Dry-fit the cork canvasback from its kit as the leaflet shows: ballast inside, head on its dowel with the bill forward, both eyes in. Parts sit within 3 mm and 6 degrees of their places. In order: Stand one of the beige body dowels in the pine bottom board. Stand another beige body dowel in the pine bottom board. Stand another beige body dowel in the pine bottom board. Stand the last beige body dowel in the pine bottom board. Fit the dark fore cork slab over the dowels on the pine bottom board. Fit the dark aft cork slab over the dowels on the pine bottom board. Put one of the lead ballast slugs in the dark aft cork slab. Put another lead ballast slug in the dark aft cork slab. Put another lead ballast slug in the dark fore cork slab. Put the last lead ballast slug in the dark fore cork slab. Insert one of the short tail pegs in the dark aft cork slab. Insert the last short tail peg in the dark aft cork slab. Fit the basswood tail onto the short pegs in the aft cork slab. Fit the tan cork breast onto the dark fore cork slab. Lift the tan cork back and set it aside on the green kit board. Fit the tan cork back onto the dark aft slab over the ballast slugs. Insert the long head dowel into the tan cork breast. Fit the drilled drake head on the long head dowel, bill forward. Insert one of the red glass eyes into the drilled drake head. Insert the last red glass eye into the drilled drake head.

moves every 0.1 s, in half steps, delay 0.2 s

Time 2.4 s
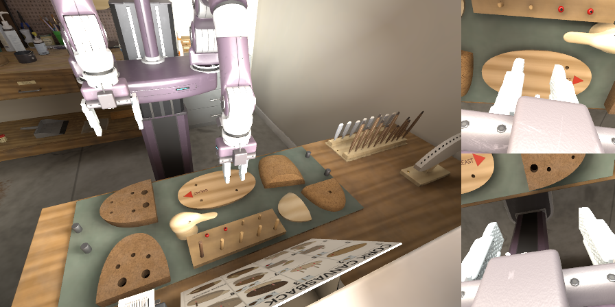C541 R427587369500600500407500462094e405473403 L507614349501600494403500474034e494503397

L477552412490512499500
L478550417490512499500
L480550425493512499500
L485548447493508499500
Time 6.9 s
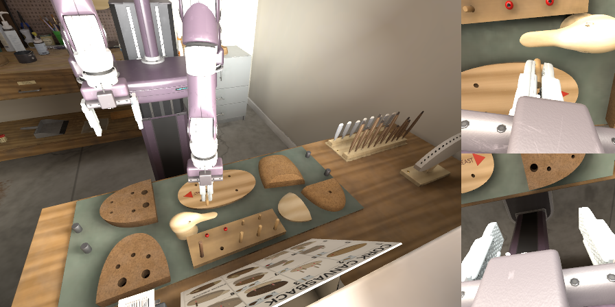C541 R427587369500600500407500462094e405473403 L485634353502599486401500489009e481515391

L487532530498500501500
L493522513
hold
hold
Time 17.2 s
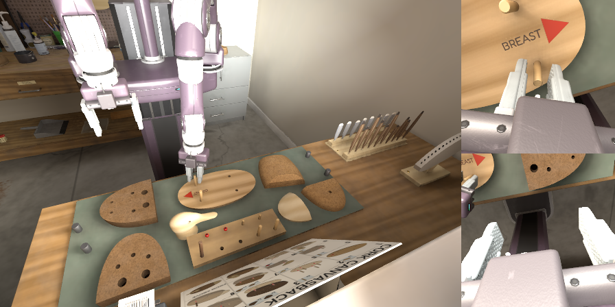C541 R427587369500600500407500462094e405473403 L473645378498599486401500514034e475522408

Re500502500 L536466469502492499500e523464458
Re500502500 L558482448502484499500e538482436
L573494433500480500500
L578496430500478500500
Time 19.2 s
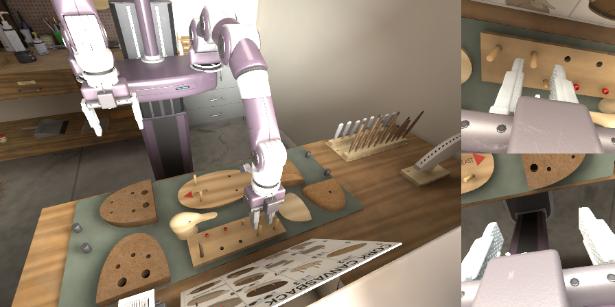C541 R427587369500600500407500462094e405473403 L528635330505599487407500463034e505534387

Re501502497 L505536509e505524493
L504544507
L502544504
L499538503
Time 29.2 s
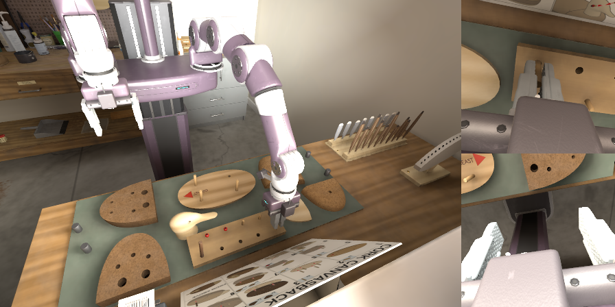C541 R427587369500600500407500462094e405473403 L543645337505599487407500463009e514541390

L449454578
L442462591
L440468594
L440472594
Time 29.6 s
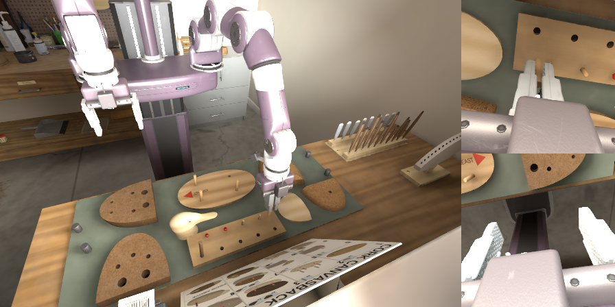C541 R427587369500600500407500462094e405473403 L536637347506599486407500463009e512526393

L440474594
L440476594501500502500
L440490594
Re500502500 L442510591e469496544
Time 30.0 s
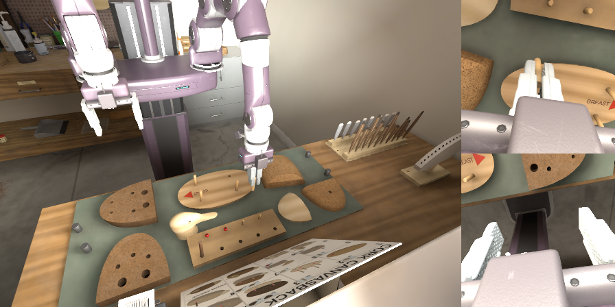C541 R427587369500600500407500462094e405473403 L522630369506599487407500463009e505508402

Re500500500 L445532587e461526562
L451546581
L466548559
L479544537
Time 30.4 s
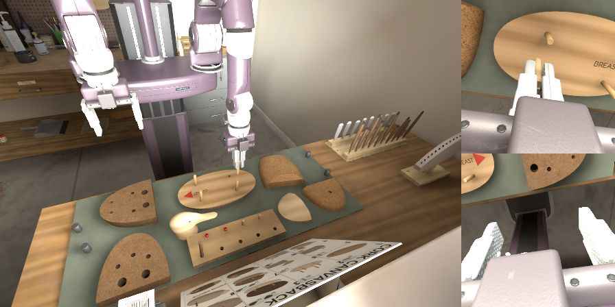C541 R427587369500600500407500462094e405473403 L510634387505599487407500463009e497512414

L490528515
L496510505
hold
hold
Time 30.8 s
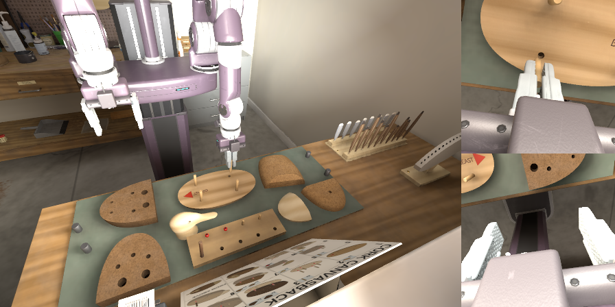C541 R427587369500600500407500462094e405473403 L506642393505599487407500463009e495518418

L497506499
L495514496
L494518494
L495516496
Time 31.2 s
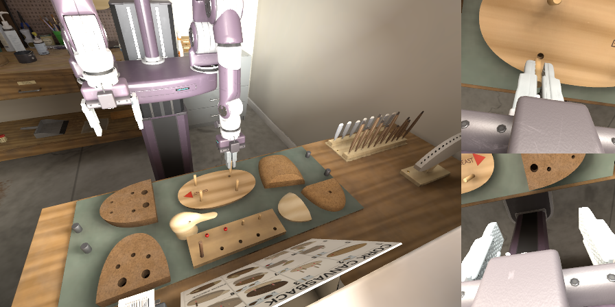C541 R427587369500600500407500462094e405473403 L505643393505599487407500463009e495520417

L497514499
L499512503
L499512503
L499510503
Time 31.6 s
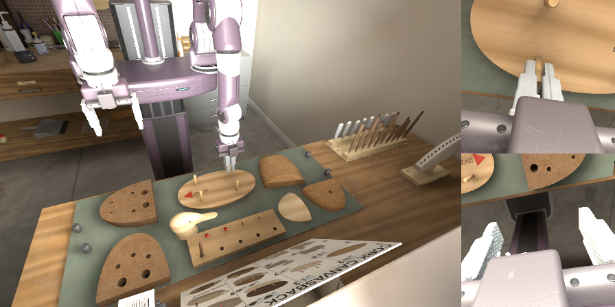C541 R427587369500600500407500462094e405473403 L505647392505599487407500463009e495523416

L498506501
hold
hold
L498500501500500500514
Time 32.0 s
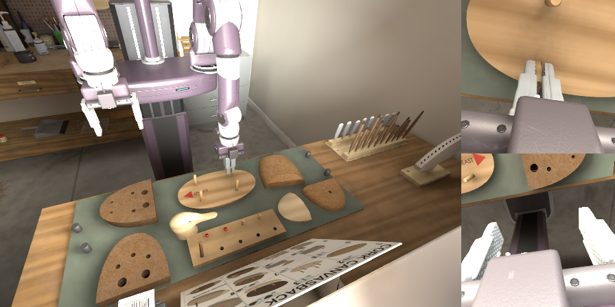C541 R427587369500600500407500462094e405473403 L505648392505599487407500463009e495525417

hold
hold
hold
hold
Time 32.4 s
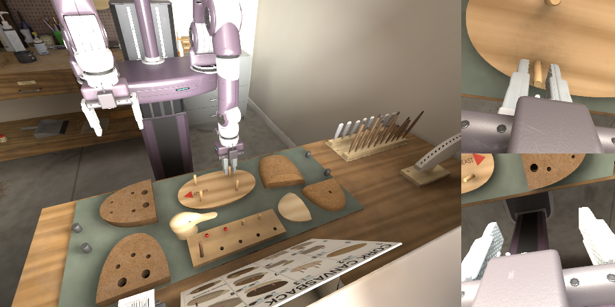C541 R427587369500600500407500462094e405473403 L505649392505599487407500463023e495525416

hold
L501476502
L501456502
L499448503
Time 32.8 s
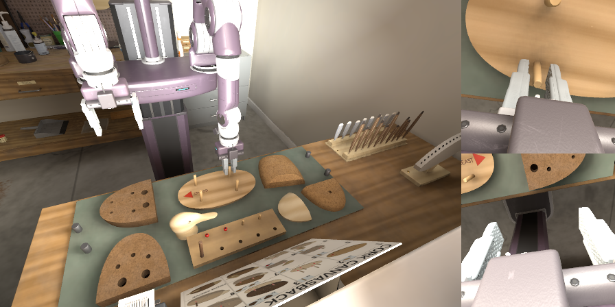C541 R427587369500600500407500462094e405473403 L505648392505599487407500463023e495523416

L499450503
L498468501
hold
L499498503
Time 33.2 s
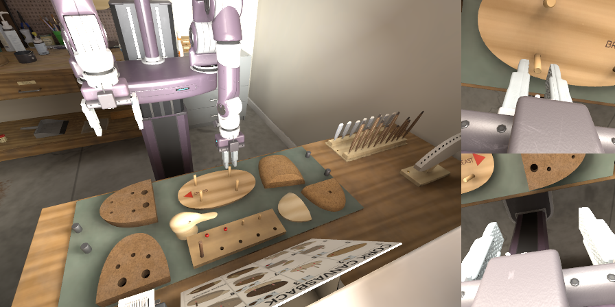C541 R427587369500600500407500462094e405473403 L505638392505599487407500463023e495514417

hold
B500499500
B500491499
B500478499
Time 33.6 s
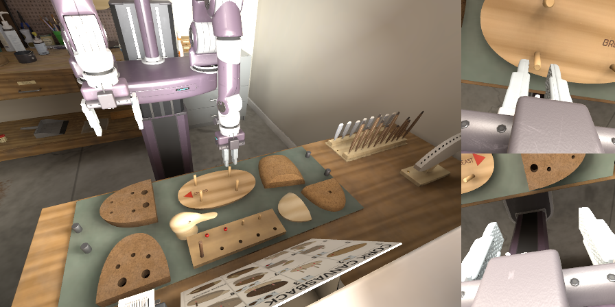C541 R427587369500600500407500462094e405473403 L505637392505599487407500463023e495514416

B501463498
B501451498
B501444497
B500444497
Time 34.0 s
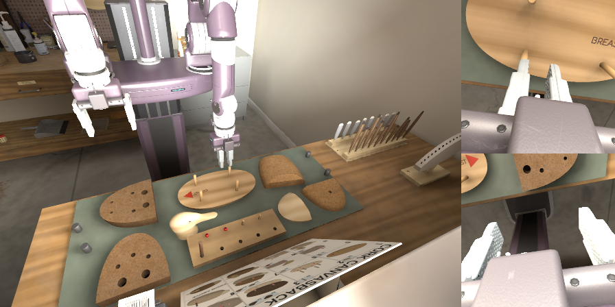C541 R417587365499600500407499463094e391473398 L495638388504599487407499463023e481513410

B500448497
B501458498
B501472499
B500487499
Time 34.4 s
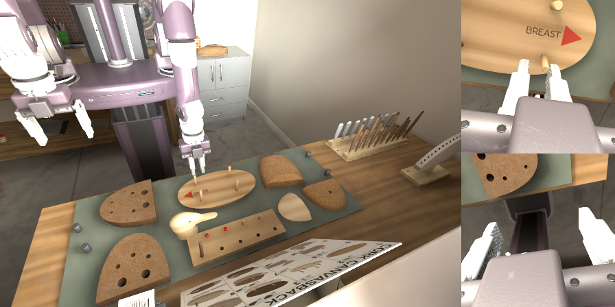C541 R393587356500600500407500464094e371473390 L471637378505599487407500464023e461514402

hold
hold
hold
hold
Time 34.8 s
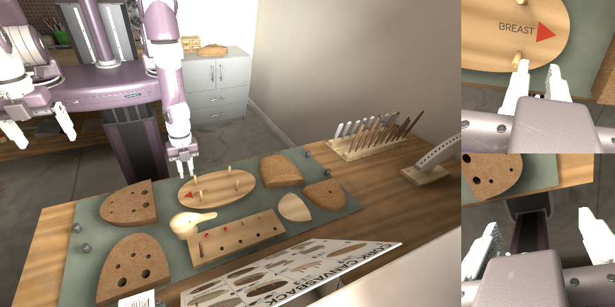C541 R389587354500600500407500464094e368473389 L468637376505599487407500464023e458514401

hold
hold
hold
hold
